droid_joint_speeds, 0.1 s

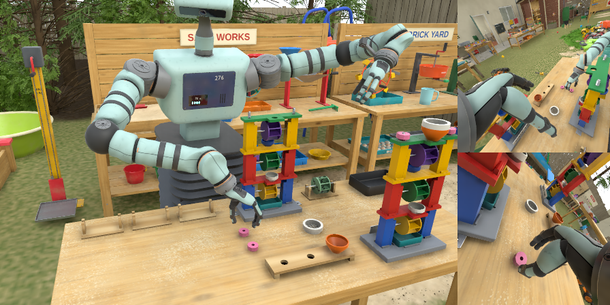R joints 69 43 -75 100 68 -50 34, 492 -21 47, 0 0 -100, 54 84 0, 44, tips 13 11 104, 18 67 105, 4 69 105. L joints 68 98 -42 93 163 -85 16, 476 334 381, -27 -42 -87, -84 54 0, 81, tips 13 10 103, 18 -89 104, 3 -90 105. Torso joints 199. Base. Camera 1275 -373 594, -87 34 -37, 36 93 1

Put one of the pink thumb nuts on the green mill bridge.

[-0.13, -0.08, -0.03, -0.16, -0.13, 0.13, -0.11, 0.52, 0.000, 0.028, 0.000, 0.000, -0.018, 0.000, 0.000, 0.017, 0.000, 0.00, 0.00, 0.00, 0.00, 0.00, 0.00, 0.00, 0.00, 0.000, 0.000, 0.000, 0.000, 0.000, 0.000, 0.000, 0.000, 0.000, 0.000, 0.000, 0.000, 0.00]
